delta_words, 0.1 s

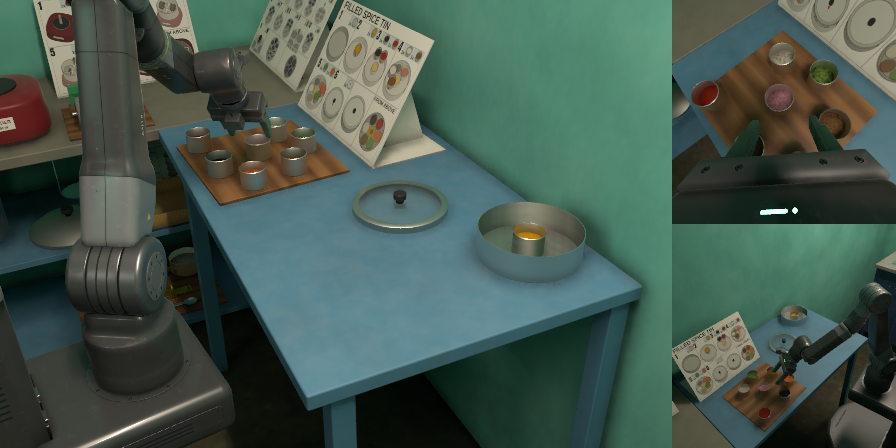R -208 638 1451, 12 81 58, 98 -1 -19, 70. Base. Camera 743, -2 52 86, 100 4 0

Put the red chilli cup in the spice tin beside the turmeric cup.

R left 47 down 1 away 31 ccw 5 tipleft 1 B500500500
